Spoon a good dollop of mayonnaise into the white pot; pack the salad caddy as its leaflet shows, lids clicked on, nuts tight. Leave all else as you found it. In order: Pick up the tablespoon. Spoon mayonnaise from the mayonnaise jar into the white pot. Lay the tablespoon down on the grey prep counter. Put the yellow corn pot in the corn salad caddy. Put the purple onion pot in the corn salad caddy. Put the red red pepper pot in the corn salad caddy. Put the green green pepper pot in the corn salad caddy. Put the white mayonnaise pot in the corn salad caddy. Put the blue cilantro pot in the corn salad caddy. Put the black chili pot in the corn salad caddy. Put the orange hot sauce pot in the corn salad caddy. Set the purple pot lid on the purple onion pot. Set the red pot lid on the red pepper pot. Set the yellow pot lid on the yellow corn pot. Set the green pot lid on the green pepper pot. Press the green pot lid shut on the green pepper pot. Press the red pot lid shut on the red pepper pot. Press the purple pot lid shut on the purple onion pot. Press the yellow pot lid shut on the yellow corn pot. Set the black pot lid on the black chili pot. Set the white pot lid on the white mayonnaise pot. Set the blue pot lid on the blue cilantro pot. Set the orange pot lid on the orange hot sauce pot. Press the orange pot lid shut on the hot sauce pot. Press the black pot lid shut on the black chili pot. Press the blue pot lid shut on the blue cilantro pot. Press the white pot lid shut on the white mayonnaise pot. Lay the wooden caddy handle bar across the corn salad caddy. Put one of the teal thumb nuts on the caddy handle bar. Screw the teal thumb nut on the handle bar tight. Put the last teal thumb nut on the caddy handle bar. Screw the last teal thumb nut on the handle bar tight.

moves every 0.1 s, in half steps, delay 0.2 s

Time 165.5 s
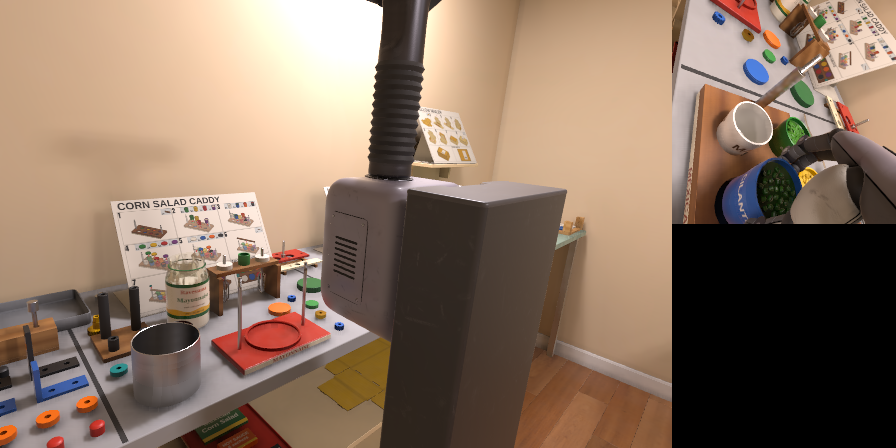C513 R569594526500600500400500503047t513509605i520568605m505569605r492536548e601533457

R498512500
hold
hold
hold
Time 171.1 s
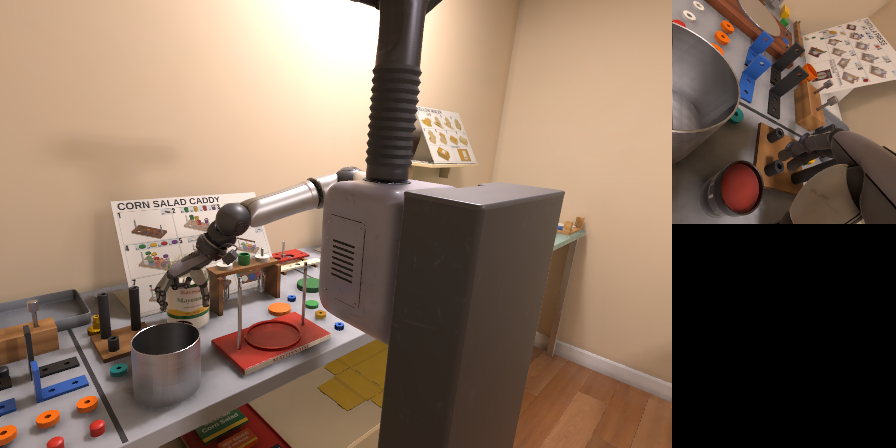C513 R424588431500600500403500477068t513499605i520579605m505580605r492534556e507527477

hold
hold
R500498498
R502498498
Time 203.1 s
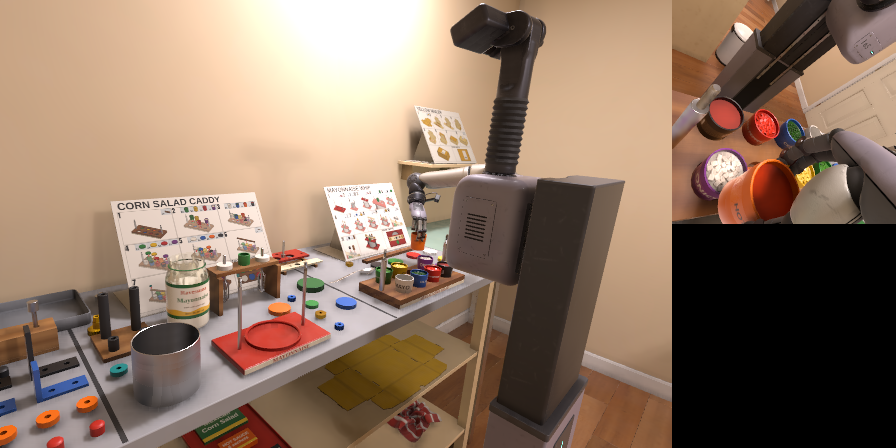C513 R576579571500600500497500400046t513506605i520565605m505565605r492536547e629520549

R466502408
R462512392
R470530410t500515499
R480544442498498500500
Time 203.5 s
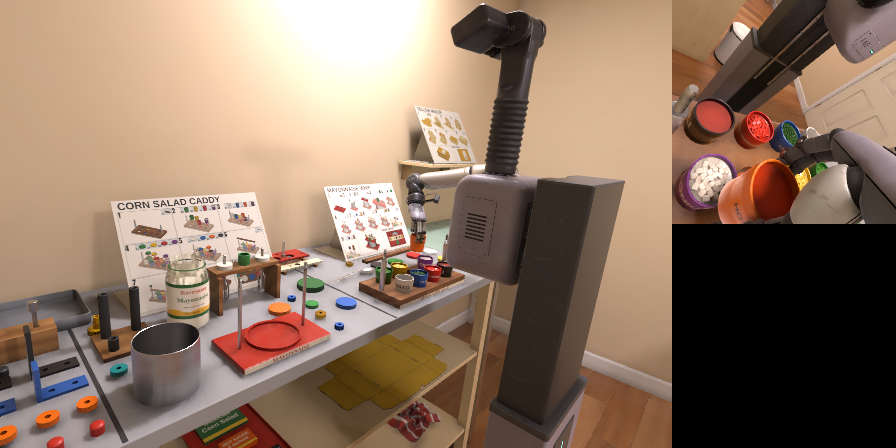C513 R573579563500600500497500400046t514506605i520565605m505565605r492536547e632519548

R492540472
hold
R498508496500500500500
hold
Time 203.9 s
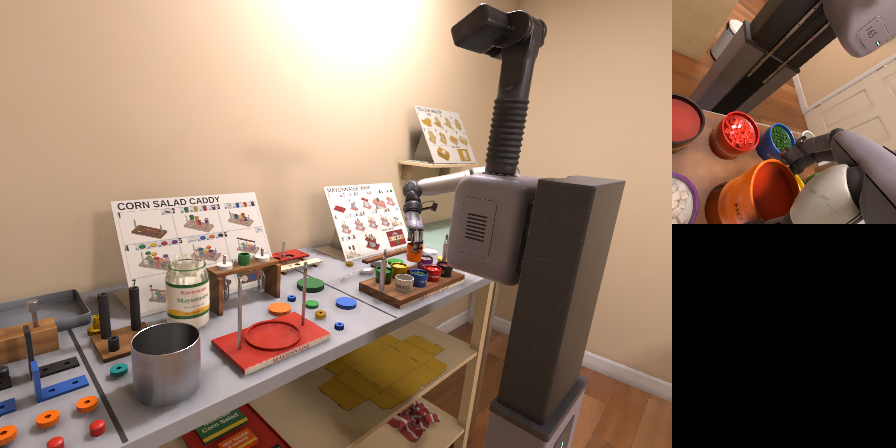C513 R570586553500600500497500400046t513506605i520565605m505565605r492537547e631520549

hold
R498514494502500498500
R496532492504500498500
R494548492
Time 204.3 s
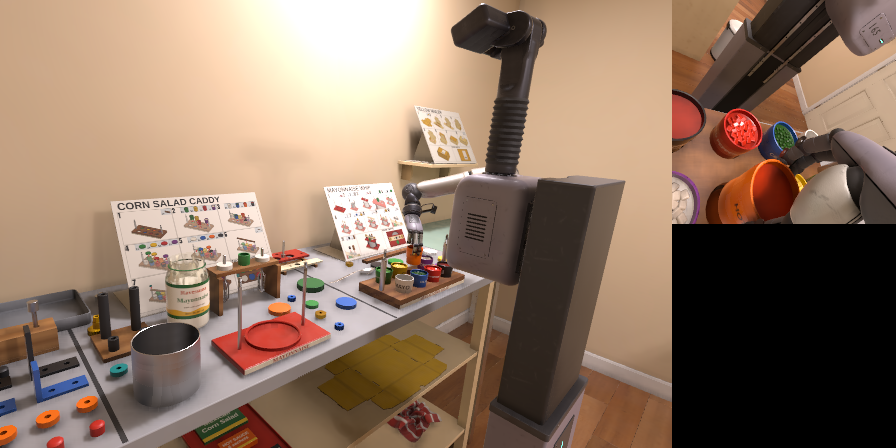C513 R570586553500600500497500400046t513506605i520565605m505565605r492536547e631521549

R496554494504502498500
R498550496t499515499
R500542496
R500526498
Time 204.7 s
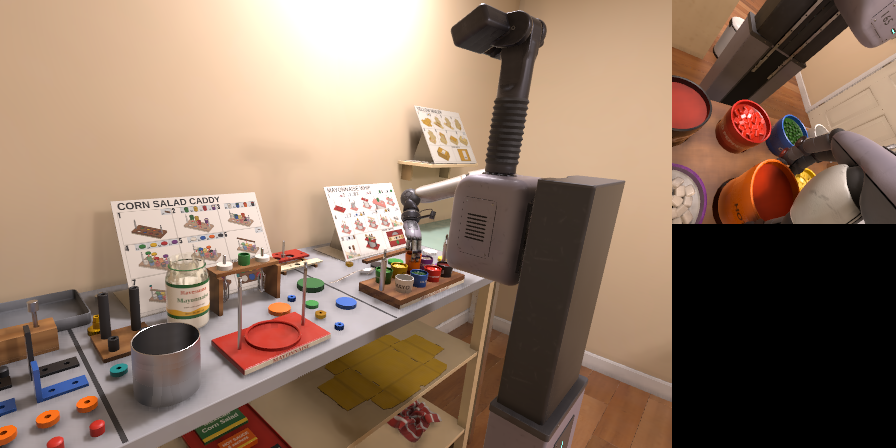C513 R569595553502600502497502400046t513506604i520565605m505565605r492537547e629522550

hold
hold
hold
Rt501511500i499495499m500495499
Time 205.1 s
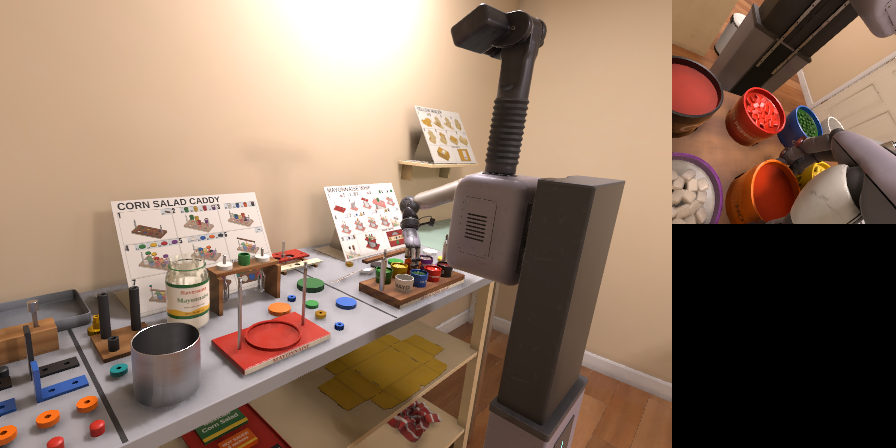C513 R569598552502600502497502400046t512506604i520565605m506565605r492537547e628523550

Rt500504500i500498500m500498500
Rt500499500i500501500m500501500
Rt500498500i500502500m500502500
Rt500497500i500503500m500503500
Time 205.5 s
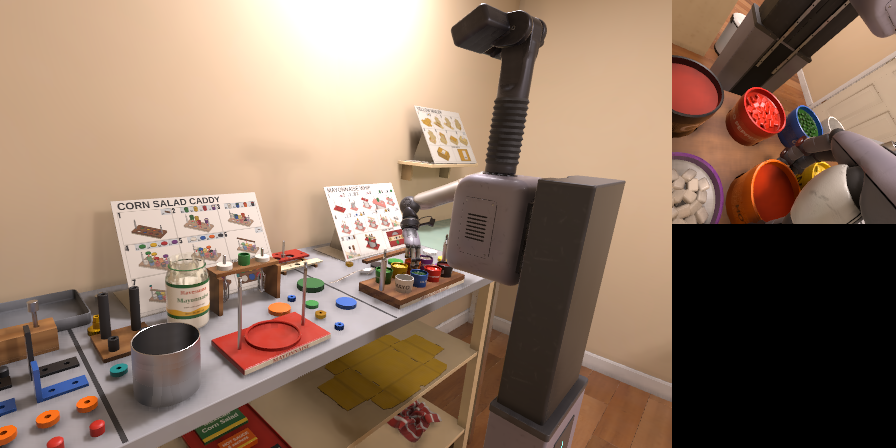C513 R569598552502600502496502400048t512505604i520565605m506565605r492536547e628523550

Rt500496500i500504500m500504500
Rt500489500i500515500m500515500r500499504
Rt501492500r500497505
Rt501497500r500498505
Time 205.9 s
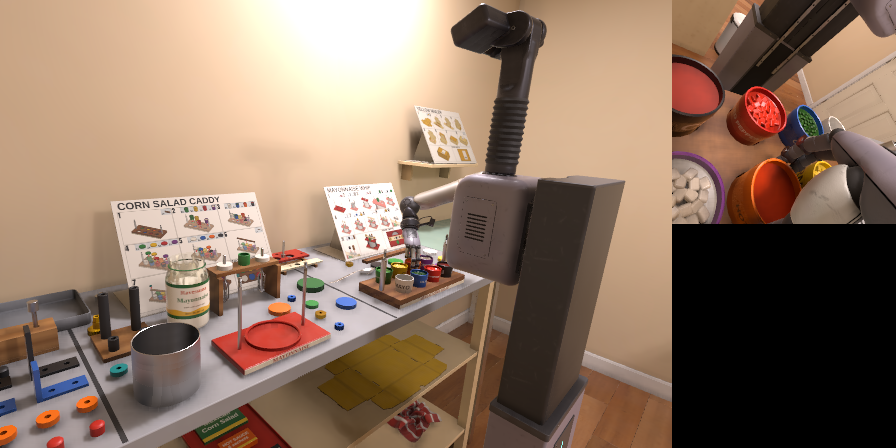C513 R569598553502600502496502400056t512501605i520570605m506570605r492536547e628523550

Rr500499505
R498494498
R498476498r500500503
R500452500
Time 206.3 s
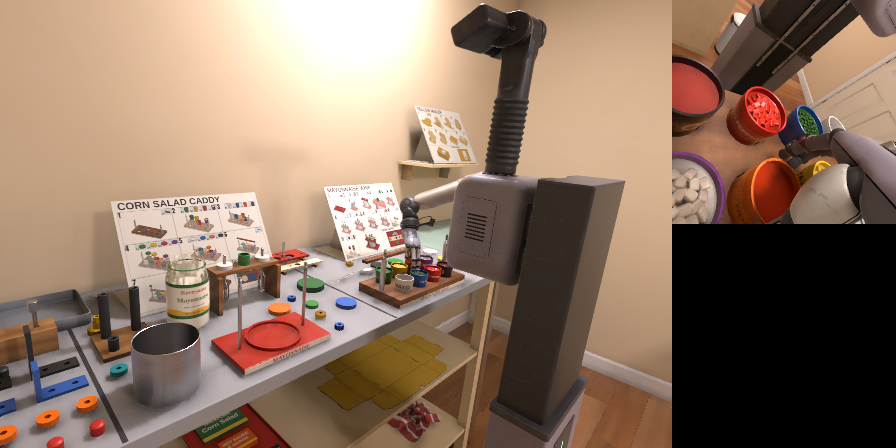C513 R569598553502600502496502400074t513496605i520582605m506582605r492534553e628523550

R508424516e524486492
R516412540500504500500
R528430572500508500500
R538460600498510500500
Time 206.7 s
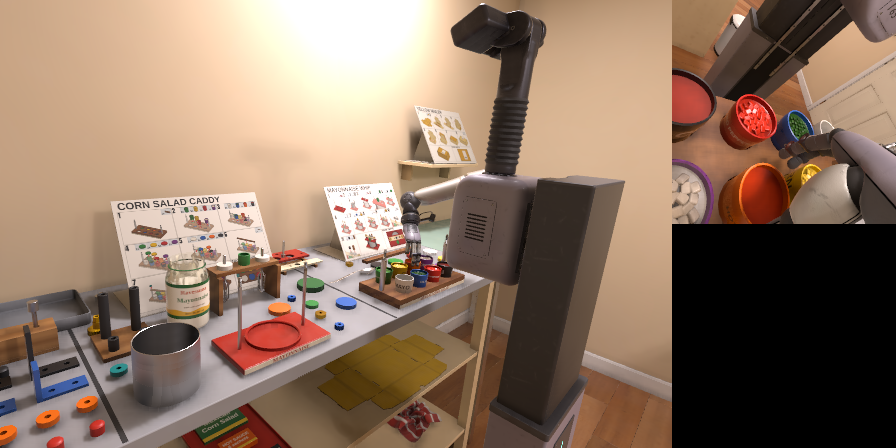C513 R570590554501600502496502400074t513496605i520582605m506582605r492534555e631521549

R544488616498512500500
R548504622498512500500
R560512618500514500500
R574514608500514500500
